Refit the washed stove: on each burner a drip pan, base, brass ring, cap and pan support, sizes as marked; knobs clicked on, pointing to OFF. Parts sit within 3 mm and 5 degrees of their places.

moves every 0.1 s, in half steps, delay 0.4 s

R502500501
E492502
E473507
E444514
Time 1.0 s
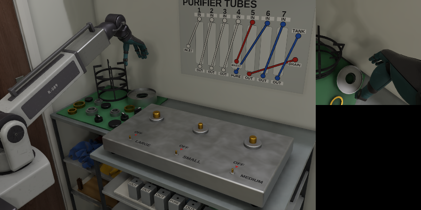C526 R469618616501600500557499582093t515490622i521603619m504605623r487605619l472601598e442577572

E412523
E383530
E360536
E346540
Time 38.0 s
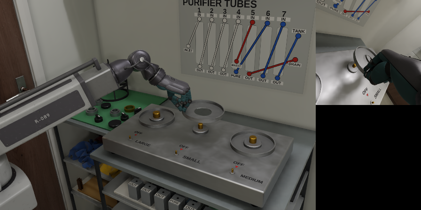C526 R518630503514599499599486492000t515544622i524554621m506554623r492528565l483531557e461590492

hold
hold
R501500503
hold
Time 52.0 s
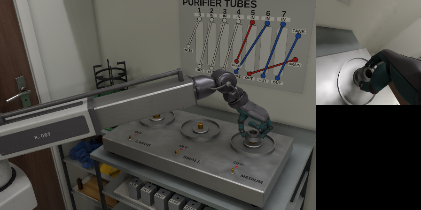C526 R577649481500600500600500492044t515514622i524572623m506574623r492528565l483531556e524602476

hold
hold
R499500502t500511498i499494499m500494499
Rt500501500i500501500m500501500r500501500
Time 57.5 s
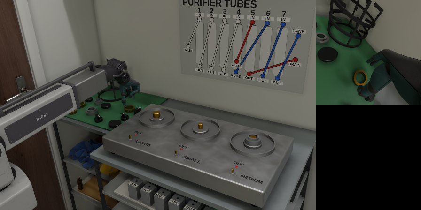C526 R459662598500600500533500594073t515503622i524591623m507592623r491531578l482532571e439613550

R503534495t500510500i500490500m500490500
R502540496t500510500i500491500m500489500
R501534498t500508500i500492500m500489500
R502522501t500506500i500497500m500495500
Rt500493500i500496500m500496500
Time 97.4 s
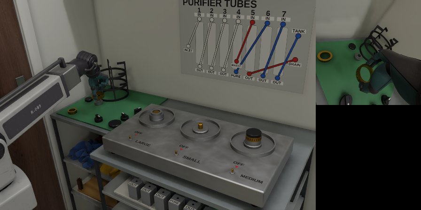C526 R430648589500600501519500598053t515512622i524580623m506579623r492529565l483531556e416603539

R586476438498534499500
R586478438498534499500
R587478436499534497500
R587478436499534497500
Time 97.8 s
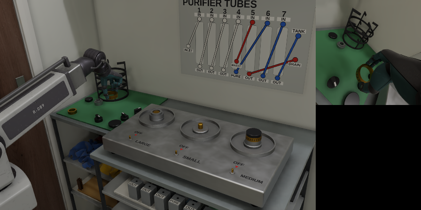C526 R448643575499600500543500590053t515512622i524580623m506579623r492528564l483531556e425598528

R587480436498536499500
R589484437498536499500
R589486437500534500500
R587490436500534500500
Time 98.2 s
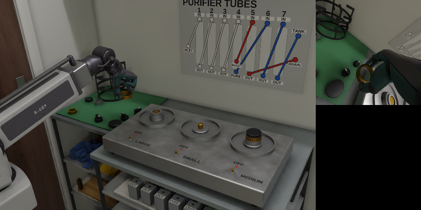C526 R466638561500600501564500577053t515512622i524580623m506579623r492528564l483531556e434594519

R586498438498534499500
R573514449498528499500
R555528462498522499500
R529532480
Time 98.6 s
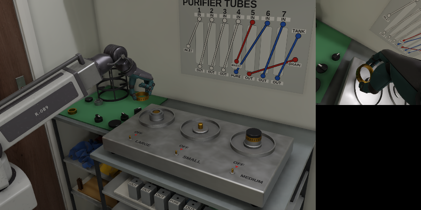C526 R484635546499600501582500557053t515512622i524580623m506579623r492528564l483531556e445591512

R510530494498504499500
R502518501
hold
hold
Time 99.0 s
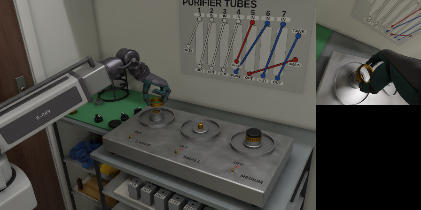C526 R496639537499600500590500544053t515512622i524580623m506579623r492528564l483531556e453595508

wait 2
R501500503
hold
R499502502
hold
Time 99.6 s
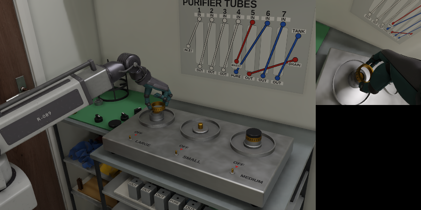C526 R496642538500600500590500543053t515512622i524580623m506579623r492528564l483531556e453597508

hold
R502498501
hold
hold
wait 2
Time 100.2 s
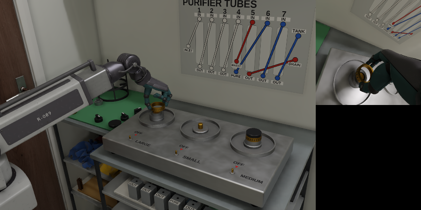C526 R496642538500600500590500543053t515512622i524580623m506579623r492528564l483531556e452597508

R497508501
R493514501
R491512500
R494510499
R498510499
R503510499
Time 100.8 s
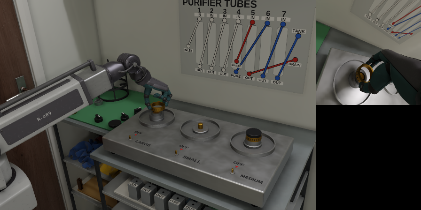C526 R495643538500600500590500543053t515512622i524580623m506579623r492528564l483531556e452598508

R503508499
R502508501
R501508503
R501508503
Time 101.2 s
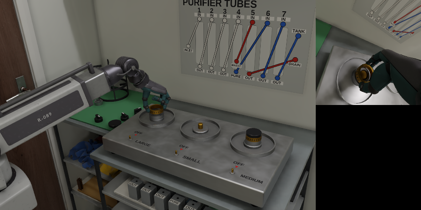C526 R494645537500600500590500543053t515512622i524580623m506579623r492528564l483531556e451600508

hold
hold
Rt501515498i499491500m500490498
R502500501t500505500i500497500m500497500r500500499
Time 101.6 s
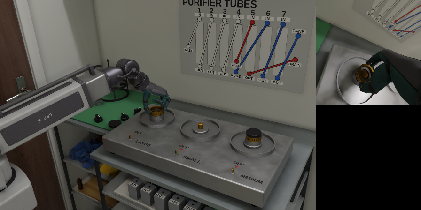C526 R494647538500600500590500543053t515512622i524580623m506579623r492528564l483531556e451602508

Rt500499500i500501500m500501500r500500501
R502496501r499500500
R500482500i500501500m500501500r500500499
R496466503500502500500t500499500i500501500m500501500r500500499
R483458511500506500500t500497500i500503500m500503500r500500501l500500501
R464458519500512500500t500494500i500506500m500508500r500501504l500500502
R439474528500520500500t500493499i499509499m500510499r500501506l500499506
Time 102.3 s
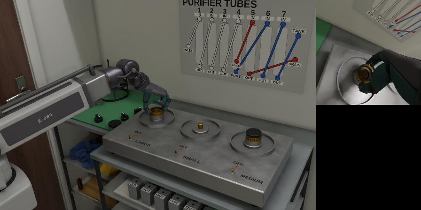C526 R494647538500600500590500543056t515510623i525581623m506581623r492528565l483531556e451600508

R418494538500526500500t500491499i499510498m500511499l500500510
R409514542500528500500t500494500r499502508l500501507
R411524543500528500500t500497500m500504500r499502507l500501506
R411530543499528502500i500502500r500501504l500502504
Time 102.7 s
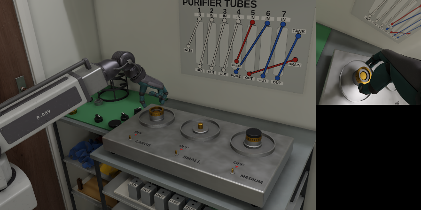C526 R489638540500600500593500537065t515506623i525586623m506586623r492529567l483531558e443594512

R414536542499528502500r500501503l500501502
R416544541499528502500l500501502
R423550538499526502500l500500503
R438556530500520500500
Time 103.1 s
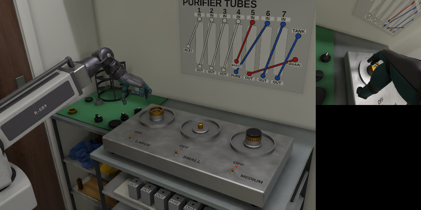C526 R469641549501600500599499517081t515499622i524595621m506595623r491531576l482532567e424598523

R456560522500514500500
R478550511
R494534503501502503500
R502516501
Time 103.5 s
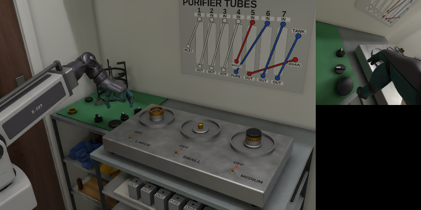C526 R450653558501600500600499496081t515499622i524596622m506595623r491532578l482532570e410606534

hold
R502500501
hold
hold
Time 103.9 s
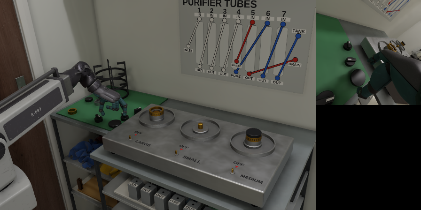C526 R446660559501600500600499492081t515499622i524595622m506595623r491532579l482532570e407613535

hold
R502514501t500503500i500497501m500496500
R503526504t500507500i500493501m500493500
R503538504t500510500i500490501m500490500
R501546503t500511500i500489501m500489500
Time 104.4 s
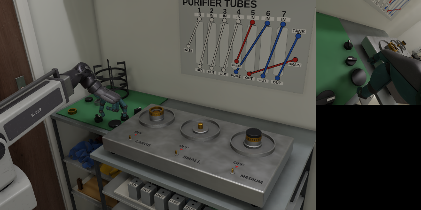C526 R446660559500600500600500492081t515499622i524595622m506595623r491532579l482532570e407612535

R501538503t500509500m500489500
R502524501t500507500i500494500m500495500
R503512499t500500501m500496500
R503506499t500494500i500497500m500501500
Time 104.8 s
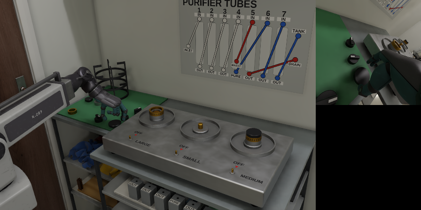C526 R446668560500600500600500492062t515509622i524585623m506585623r491532579l482532570e407619536

Rt500502500i500499500m500497500r500499499
Rt500511498i499496500m500494499r500499496l501500497
Rt501520497i499492500m500490498l501499496
Rt501519497i499491500m500490498r500499496l502499496
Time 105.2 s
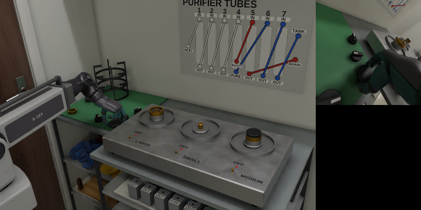C526 R446671560500600500600500492057t515508623i524580623m506581623r491532579l482532570e407621536

R502498501t501520496i499488499m500486497r500499496l502499496
R503484499r500499496l501499496
R505464498r500499496l501499496
R512438495500496500500r500499496l501499496
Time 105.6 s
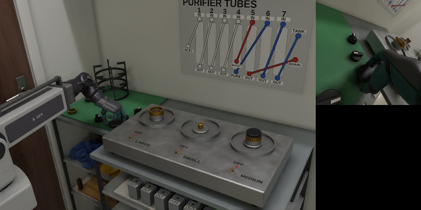C526 R446671560500600500600500492052t515512622i523579623m506580623r492531575l483531567e407621536

R523420492500492500500r500499496l501500497
R538414484500486500500r500499496l500500498
R554418477500480500500r500499496l500500498
R568426471500476500500
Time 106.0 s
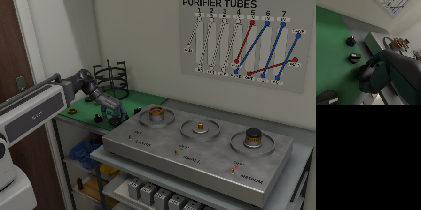C526 R447664560500600500600500493052t516512622i524578623m506579623r492529571l484530561e408615535

R577436467500472500500r500500496l500501499
R583446465500470500500
R585454462500468500500
R587460461501466498500
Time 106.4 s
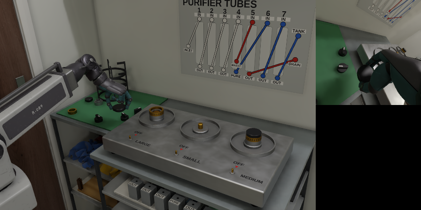C526 R458646555500600500600500507052t516512622i524578623m506579623r492528567l484530558e417601528

R590464460501466498500t500520496r500500497l501500500
R592472461500466500500
R586486463500468500500
R568510471501476498500
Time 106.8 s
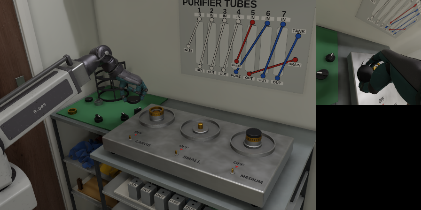C526 R476636547500600500595500531052t516512622i524578623m506579623r492528566l483531557e434593517

R544530481499484497500
R521534491498492499500
R508528498
R500516500
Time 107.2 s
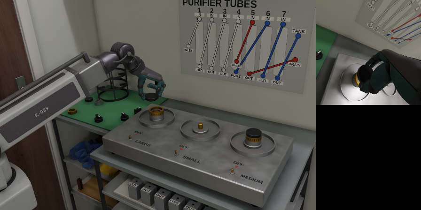C526 R495634538500600500585500553052t515512622i524578623m506579623r492528564l483531556e452590507

R499504502
hold
hold
hold
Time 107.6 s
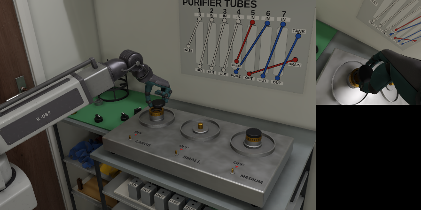C526 R496639537500600500584500555052t515512623i524578623m506579623r492528564l483531556e455595506

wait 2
R496506503
R492512502
R490512501
R492510502
R496510503
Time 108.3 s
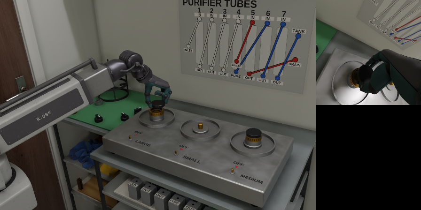C526 R496640538500600500584500554052t515512623i524578623m506579623r492528564l483531556e454595506

R500510500
R502508501
R502506501
R500506500
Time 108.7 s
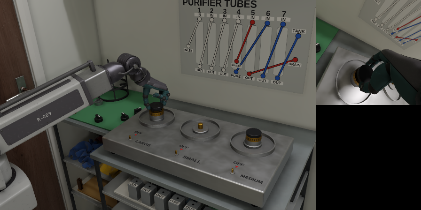C526 R494642538500600500584500554052t515512623i524578623m506579623r492528564l483531556e452598506

R500506500
hold
hold
hold
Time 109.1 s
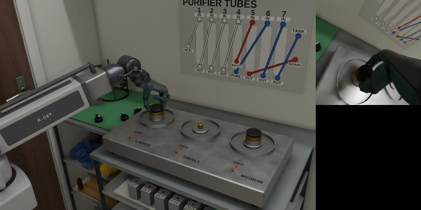C526 R494644538500600500584500554052t515512623i524578623m506579623r492528564l483531556e452599506

Rt500510499i500495500m500493499r500500499
R500498500t500499500i500499500m500499500r500500501l501500500
Ri500501500m500501500r499500500l499500500
R502494501r500500499l499500500
R501480503t500500499i500501500m500501500r500500499l500500501
R496464507500498500500t500499500i500501500m500501500l501500500
R486448526501490498500t500496500i500506500m500505500r500500502l501500502
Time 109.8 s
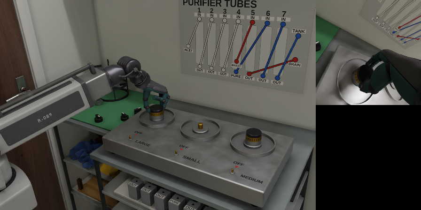C526 R494645538500600500584500554054t515510623i524579623m506580623r492528565l484531556e452599506

R472442548501480498500t500493500i500509500m500508500r499501505l500499505
R458446568504474497500i500509500m500509500r499501505l499501507
R452456581504470497500t500497500r499503507l500500508
R449466586504466497500r500502507l500502508
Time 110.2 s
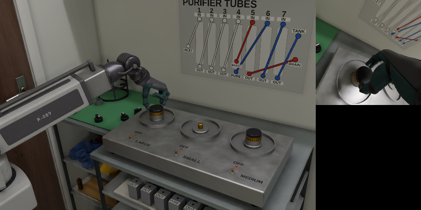C526 R492637540501600500582499557058t515509623i524582623m506583623r492528565l483531556e452593507

R445470589504464497500i500501500r500501506l500501505
R444472590505464498500r500500504l500502504
R444476590505464498500r500500502
R447478590505464498500l500501503
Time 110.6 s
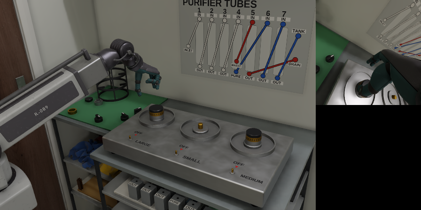C526 R484628554503600502570497571072t515503622i524590623m507591623r491530572l482531564e447586517

R447480590507464499500l500500502
R446482591507464499500
R444482590505464498500
R446484591506464501500
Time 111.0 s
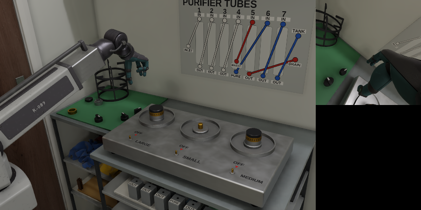C526 R470621576504600506546493589072t515503622i524591623m507591623r492531578l482533569e443581530

R446486591506464501500
R446488591506464501500
R446490591506464501500
R446496591506464501500
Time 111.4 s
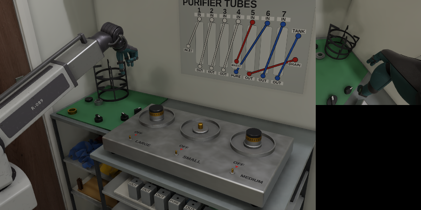C526 R460618593504599510524490597072t515503622i524591623m507591623r492531578l482532570e440578544

R447502589506466501500
R454516580505470503500
R465526565505474503500
R480532537504484502500
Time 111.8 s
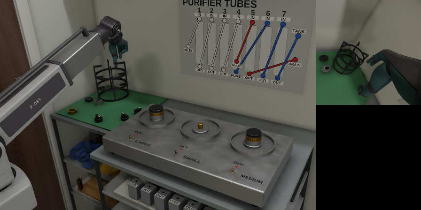C526 R447615613500599514497486599072t515503622i524591623m507591623r492531578l482532570e438577561

R493530512
R501518503502500501500
hold
hold
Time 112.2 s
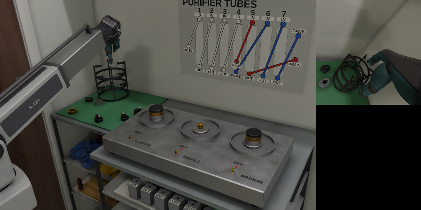C526 R438619629496599516477483596072t515503622i524591623m507591623r492531578l482532570e437581574

hold
hold
R501500498
hold
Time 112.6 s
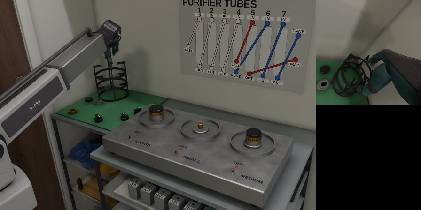C526 R437622630496598517476483596072t515503622i524591623m507591623r492531578l482532570e437583575

R502500496
hold
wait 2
Ri499501500m500499500
Rt500497500i498504499m499488498
